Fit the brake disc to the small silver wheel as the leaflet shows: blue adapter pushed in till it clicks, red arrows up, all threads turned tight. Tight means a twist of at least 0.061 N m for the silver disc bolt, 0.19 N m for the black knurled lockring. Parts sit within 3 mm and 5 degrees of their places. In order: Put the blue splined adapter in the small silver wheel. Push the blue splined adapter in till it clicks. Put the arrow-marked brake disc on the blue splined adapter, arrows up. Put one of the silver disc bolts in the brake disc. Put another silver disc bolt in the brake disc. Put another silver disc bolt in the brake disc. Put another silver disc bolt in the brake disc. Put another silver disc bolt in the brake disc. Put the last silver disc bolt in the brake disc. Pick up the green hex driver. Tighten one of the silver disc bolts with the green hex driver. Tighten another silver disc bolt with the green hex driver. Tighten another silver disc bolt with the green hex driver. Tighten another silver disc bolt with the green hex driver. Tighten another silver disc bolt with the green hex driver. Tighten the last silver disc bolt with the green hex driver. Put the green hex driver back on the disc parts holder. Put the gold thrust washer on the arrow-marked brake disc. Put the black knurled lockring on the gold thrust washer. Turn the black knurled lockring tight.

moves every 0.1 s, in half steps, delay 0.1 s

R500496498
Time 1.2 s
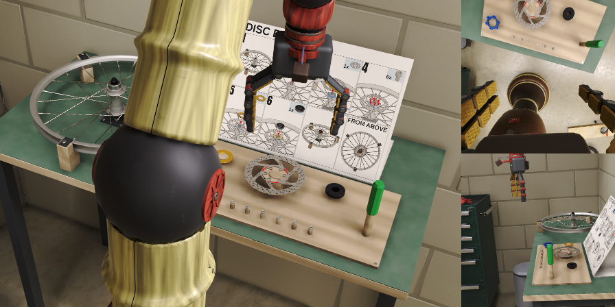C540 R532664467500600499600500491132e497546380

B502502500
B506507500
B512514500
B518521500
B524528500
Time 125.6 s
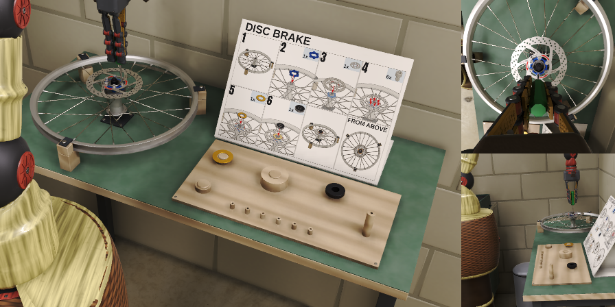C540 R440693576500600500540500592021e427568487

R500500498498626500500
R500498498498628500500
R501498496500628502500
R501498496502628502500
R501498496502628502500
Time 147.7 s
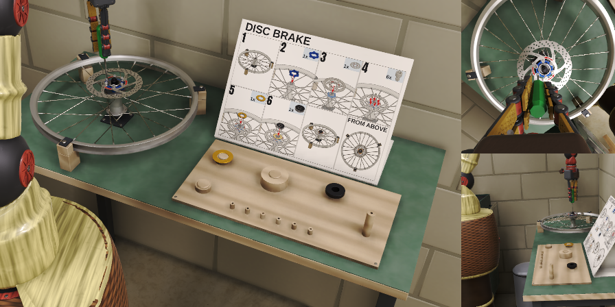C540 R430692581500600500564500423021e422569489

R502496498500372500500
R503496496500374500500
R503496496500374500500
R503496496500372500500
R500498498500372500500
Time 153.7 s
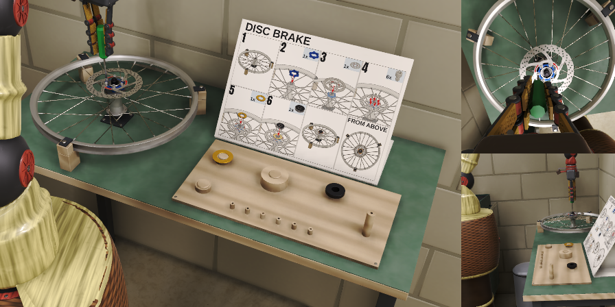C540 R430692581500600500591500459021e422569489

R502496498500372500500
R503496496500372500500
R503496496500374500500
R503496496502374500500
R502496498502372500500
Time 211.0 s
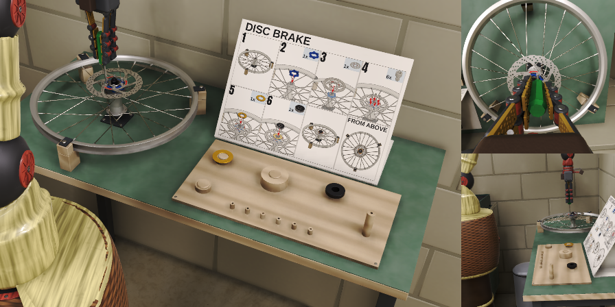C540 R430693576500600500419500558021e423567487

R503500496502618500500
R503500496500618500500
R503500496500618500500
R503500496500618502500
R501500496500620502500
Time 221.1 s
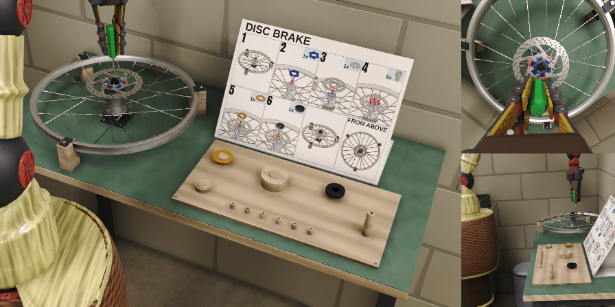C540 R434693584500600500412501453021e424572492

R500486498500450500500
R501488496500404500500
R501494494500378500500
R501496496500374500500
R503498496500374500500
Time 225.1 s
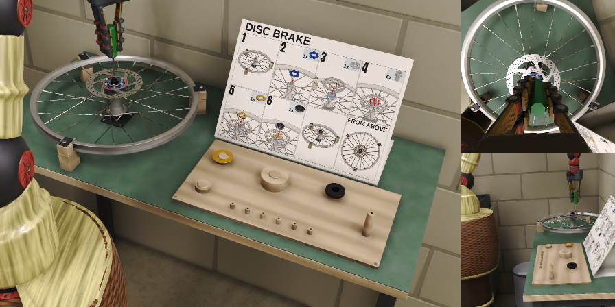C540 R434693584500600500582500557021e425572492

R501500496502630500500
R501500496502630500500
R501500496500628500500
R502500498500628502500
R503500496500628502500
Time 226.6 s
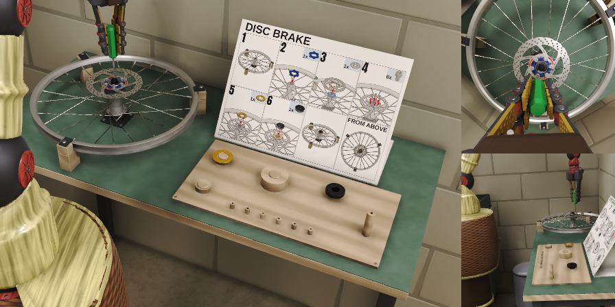C540 R434693584500600501413500451021e425571492

R501500496
R501500496500500500500
hold
R501496496
R500490498
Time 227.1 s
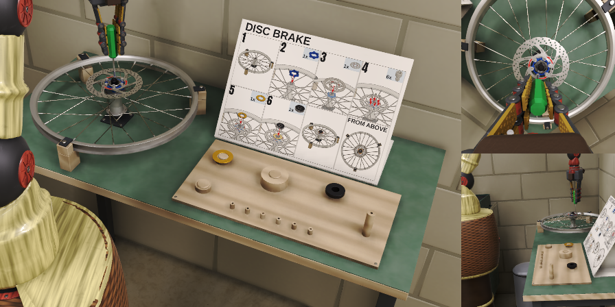C540 R434693584500600500411500454021e425572492

R500486498500472500500
R500486498500424500500
R501492496500388500500
R501496496500374500500
R501498496500374500500
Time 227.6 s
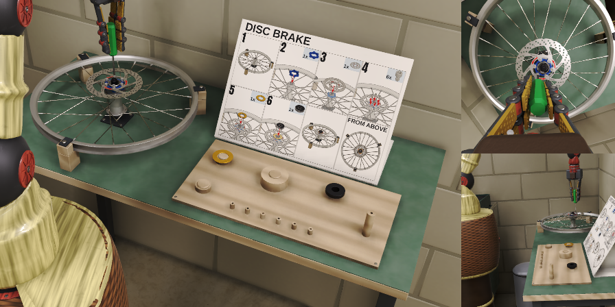C540 R434692584500600500440500420021e424571492

R501498496500374500500
R503496496500372500500
R503496496500372500500
R503496496500372500500
R503498496500374500500
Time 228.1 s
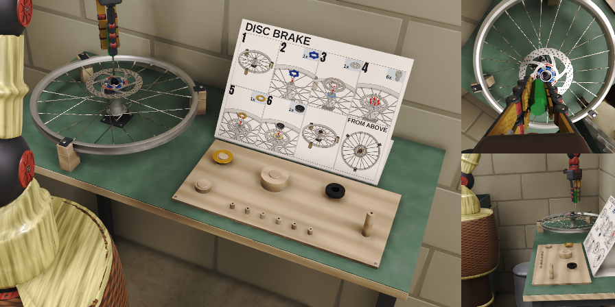C540 R434692584500600500545500411021e424571491

R503496496500374500500
R503496496500372500500
R502496498500372500500
R504498499502372500500
R504498499502372500500
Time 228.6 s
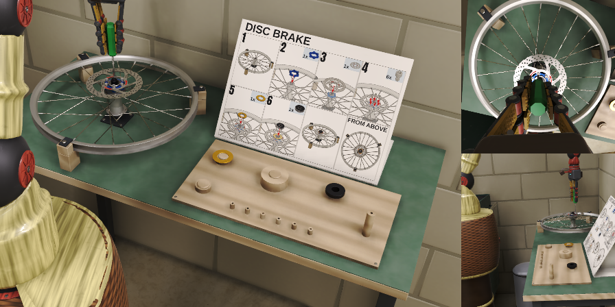C540 R434692584500600499600500502021e425571491

R502496498500372500500
R502496498500374498500
R500496498500374498500
R500498498500372500500
R500496498500372500500
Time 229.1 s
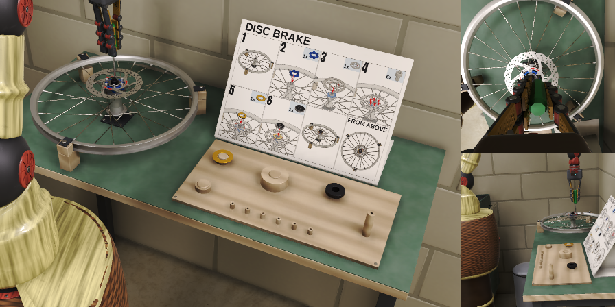C540 R434692584500600500542500591021e425571492

R502496498500372500500
R500496498502372500500
R500496498502372500500
R500496498500374500500
R500498498500400500500
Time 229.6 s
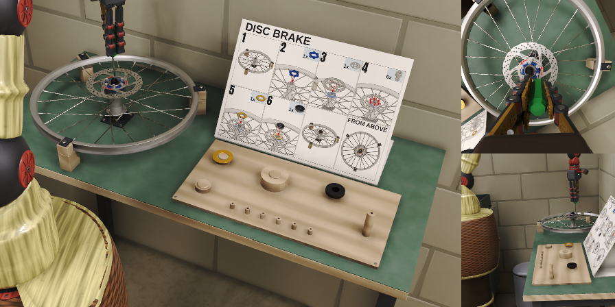C540 R434692584500600500436500577021e425571492

R500502498500446500500
R500504498
R502502498
R503502496500528500500
R503502496500574500500
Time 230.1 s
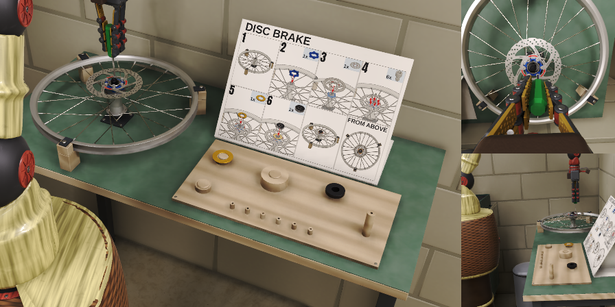C540 R434693584500600500409500541021e425572492

R503502496500612500500
R503500496500626500500
R503500496500628500500
R503500496500628502500
R503500496500628502500
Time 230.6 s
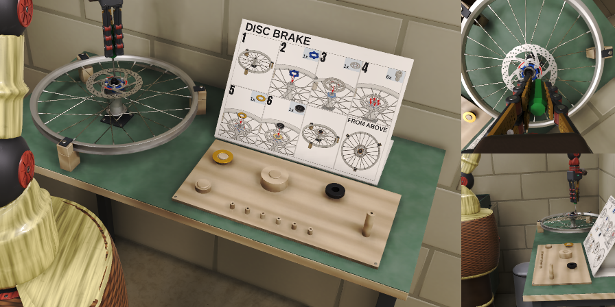C540 R434693584500600500484500599021e425572492

R501500496500630500500
R501500496500630500500
R501500496500628500500
R501500496500628502500
R501500496500628502500
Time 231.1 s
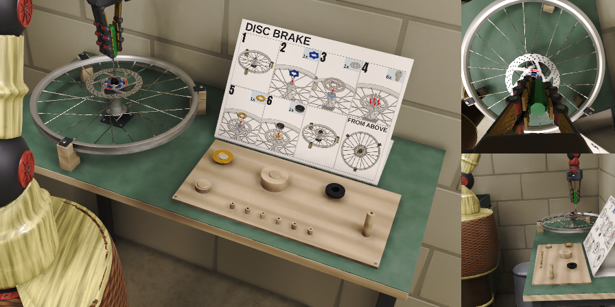C540 R434693584500600500582500557021e425572492

R501500496500628502500
R501500496500628502500
R501500496500630502500
R501500496500630502500
R501500496500628500500
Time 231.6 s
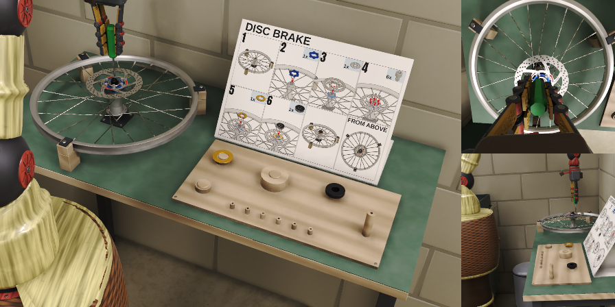C540 R434693584500600500592500461021e425572492

R501500496500628500500
R501500496500628500500
R503500496500628502500
R503500496500628502500
R501500496500630500500
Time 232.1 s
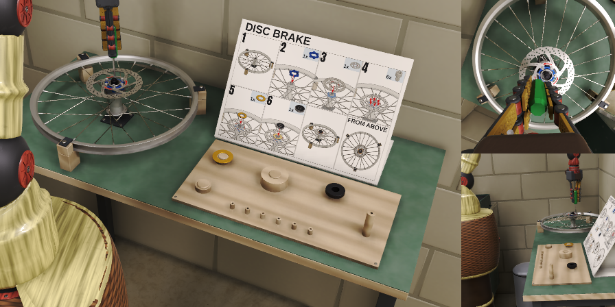C540 R434693584500600500494500400021e425572492

R501500496500630500500
R501500496500628500500
R502500498500602502500
R500500498498554500500
hold
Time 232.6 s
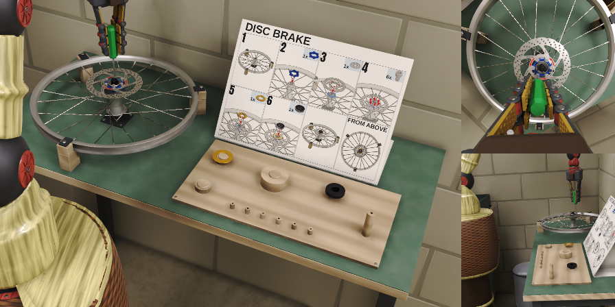C540 R434693584500600501415500447021e425572492

R501500496500502500500
hold
hold
R500494498
R500488498498490500500
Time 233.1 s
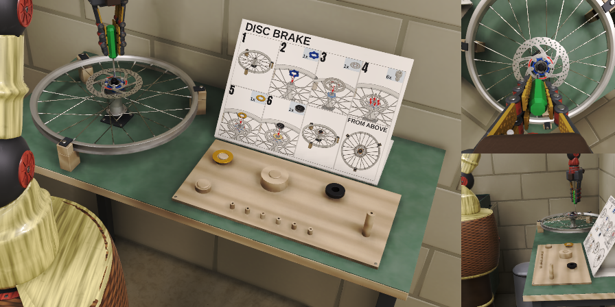C540 R434693584500600500411500454021e425572492

R500486498500450500500
R501488496500404500500
R501494494500378500500
R501496496500374500500
R502498498500374500500
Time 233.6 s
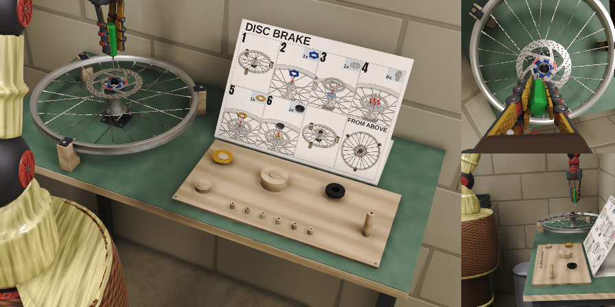C540 R434692584500600500449500414021e424571491

R502496498500372500500
R503496496500372500500
R503496496500372500500
R503498496500372500500
R503498496500372500500
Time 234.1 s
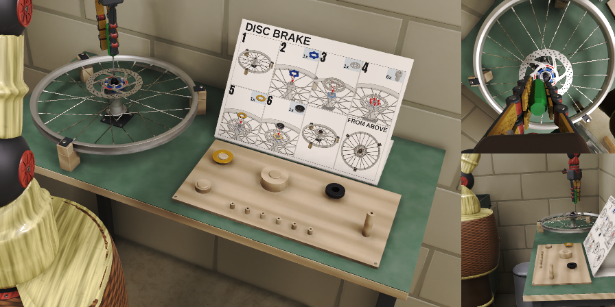C540 R434692584500600500555500417021e424571491

R503496496500374500500
R503496496500374500500
R502496498500372500500
R502498498500372500500
R502496498500372500500
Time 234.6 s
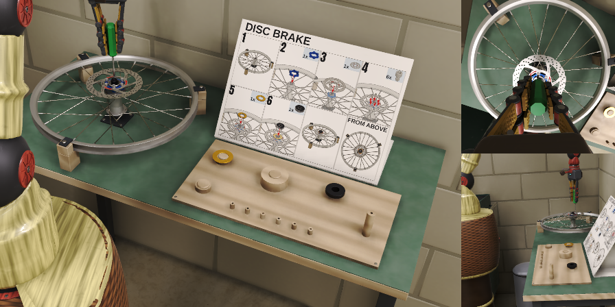C540 R434692584500600500597500524021e425571492

R502496498502372500500
R502496498502372500500
R502496498502374498500
R502496498500374498500
R500496498500372500500
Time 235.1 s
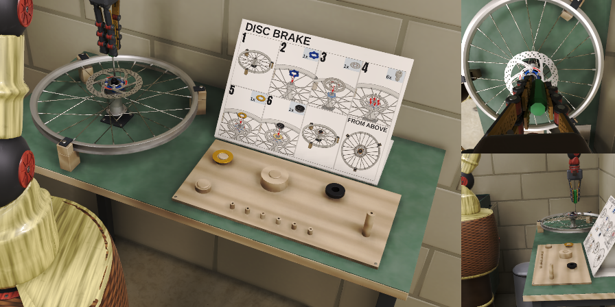C540 R435692584500600500521500598021e425571492

R500498498500372500500
R500498498500372500500
R500496498500372500500
R500496498500380500500
R500498498502422500500
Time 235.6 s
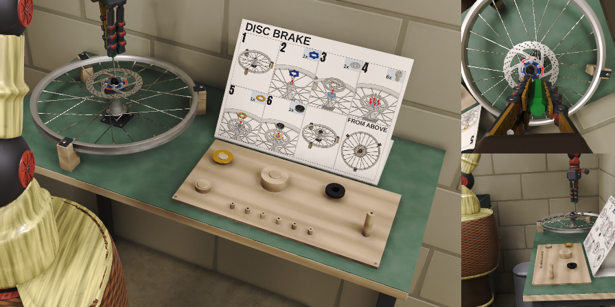C540 R434692584500600499421500561021e425572492

R500502498
R501504496
R503504496500508500500
R502502498500546500500
R502502498500588500500
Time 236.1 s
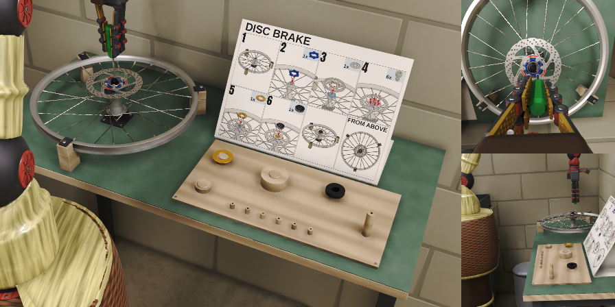C540 R434693584500600500410500543021e425572492

R503500496500614500500
R503500496500620500500
R503500496500620502500
R503500496500620502500
R503500496500620500500
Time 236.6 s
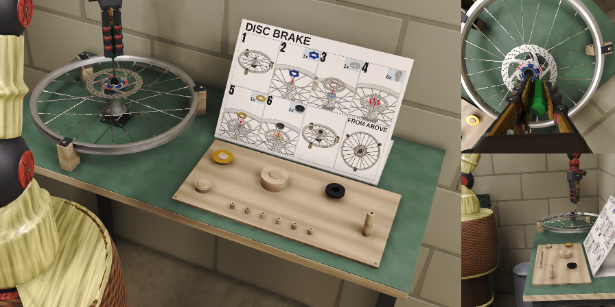C540 R434694584500600500478500598021e425572492

R501500496500620500500
R501500496500620500500
R501500496500620502500
R501500496500620502500
R501500496500620502500
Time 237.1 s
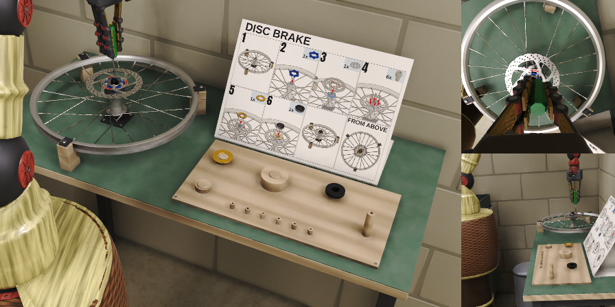C540 R434694584500600500573500568021e425572492

R501500496500620500500
R501500496500620500500
R501500496500620502500
R503500496500620502500
R503500496500620502500
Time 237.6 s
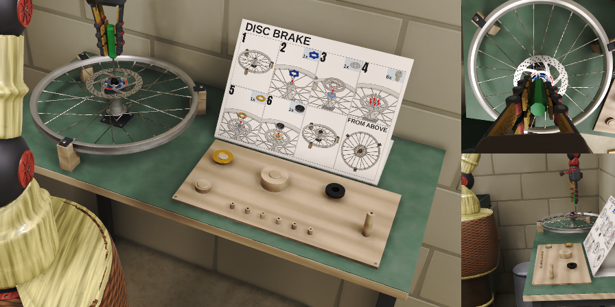C540 R434694584500600500592500461021e425572492

R501500496500620500500
R501500496500622500500
R501500496500622500500
R501500496500620500500
R501500496500620500500
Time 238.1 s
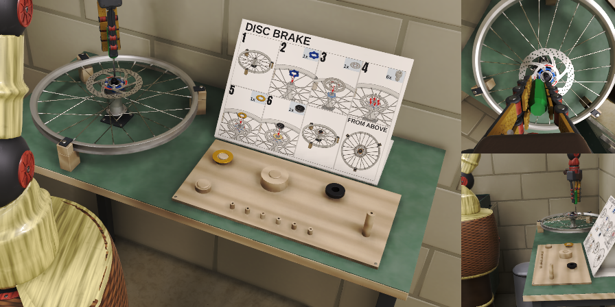C540 R434694584500600500522500402021e425572492

R501500496500620500500
R503500496500614502500
R503500496500576502500
hold
hold
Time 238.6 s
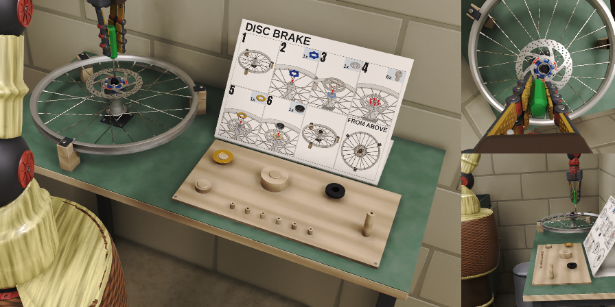C540 R434694584500600500434500425021e425572492

hold
R501498496500488500500
R501496496500478500500
R501496496500480500500
hold
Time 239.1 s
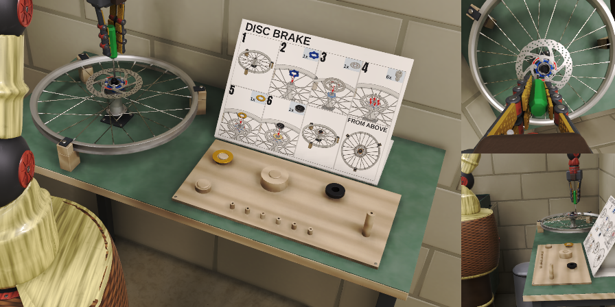C540 R434694584500600500439500421021e425572492

hold
R500488498
R501482496500494500500
R501480494500464500500
R502486492500430500500
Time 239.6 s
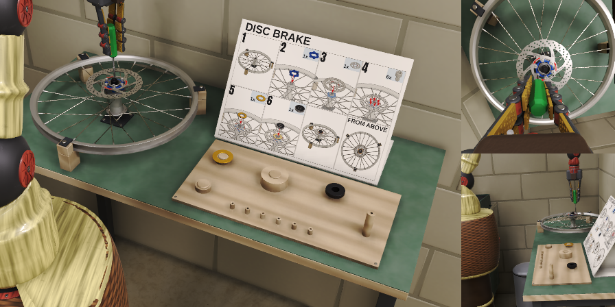C540 R434692584500600500443500418021e424571491

R502488490500402500500
R504488491498386500500
R504486489500380500500
R502486488500378500500
R502486488500378500500
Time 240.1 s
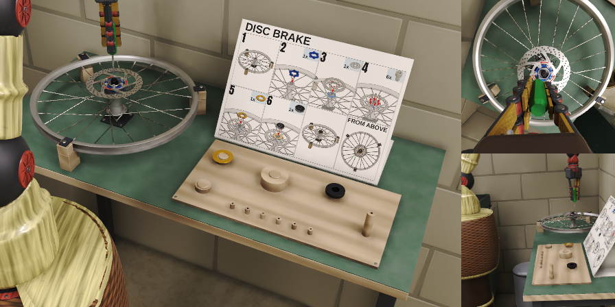C540 R434690582500600500523500403021e424569490

R502488488500378500500
R502492488500380500500
R503494486500380500500
R503496486500378498500
R503496486500378498500
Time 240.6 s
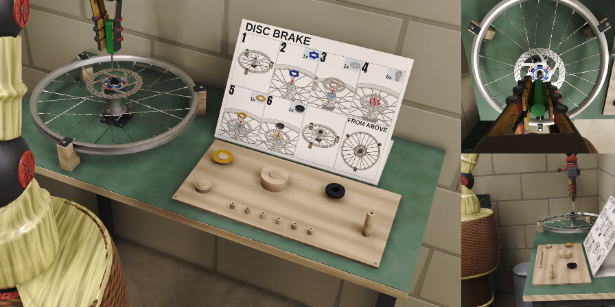C540 R434688580500600500599500483021e424567487

R503498484500378500500
R503498486500378500500
R503498486500378500500
R503496486500378500500
R503496486500378500500
